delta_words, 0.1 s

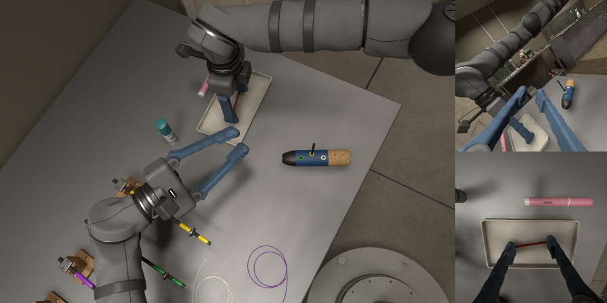R -88 710 381, 0 100 0, 27 0 96, 67. L -73 572 226, 81 6 58, 37 72 -59, 20. Camera 1579, -14 93 34, 99 15 0

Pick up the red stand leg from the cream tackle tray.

R right 3 up 24 near 4 tipnear 1 close 9
